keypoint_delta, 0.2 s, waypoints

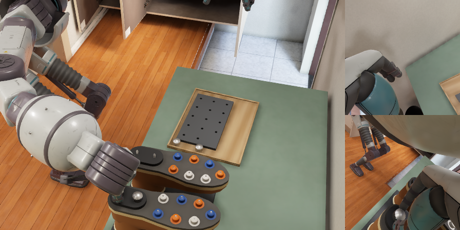R -132 855 634, 1 100 0, 2 0 100, 10, tips 22 36 153, 23 78 155, 9 54 93. L 187 706 1304, 0 100 0, -97 0 26, 119, tips 22 14 152, 30 -130 154, 6 -130 154. Base. Camera 1052, 0 69 73, 100 0 0

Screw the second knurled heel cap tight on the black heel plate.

R500499500500500505495500495t500499500i501494500m500500500 L500500500 B500500500
